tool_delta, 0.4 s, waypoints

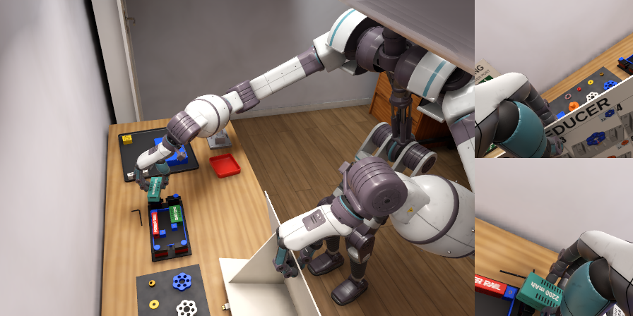R -266 844 940, 1 100 1, -100 1 -3, 34, tips 22 31 153, 33 85 154, 9 85 154. L 141 646 477, -1 100 0, 97 1 22, 0, tips 21 -47 153, 30 -66 155, 6 -67 154. Base. Camera 943, 2 61 79, 100 -3 0

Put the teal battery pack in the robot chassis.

R581465518500501478485t500510498i499495499m500495498 L500500499500500500500t500490497i500507497m500503498 B500500500
